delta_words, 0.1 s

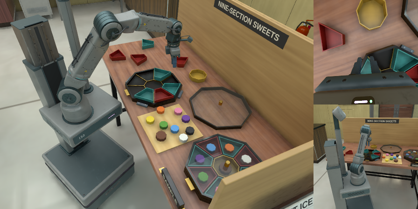R 117 701 1076, 9 100 3, 15 1 -99, 25. Base. Camera 790, 2 69 72, 100 -3 0

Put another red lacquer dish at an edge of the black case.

R right 26 down 4 away 45 cw 3 tipleft 2 B500500500
